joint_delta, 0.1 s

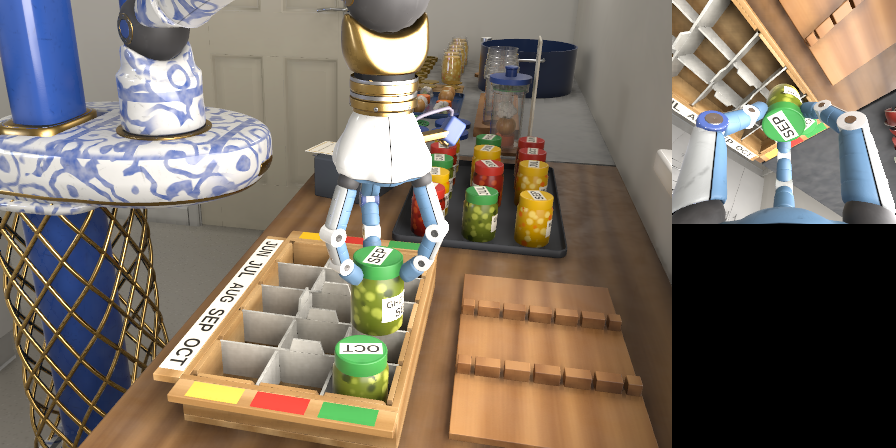R joints 32 63 -34 45 31 78 13, 513 -441 143, 0 -1 -100, 36 -93 1, 42, tips 0 -29 146, 25 15 146, -25 14 147. Torso joints 582. Base. Camera 612 -1012 427, -22 89 -39, 97 24 0

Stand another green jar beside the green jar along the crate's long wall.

R497499502518500484495485t500516494i481488491m521487490 B500500500
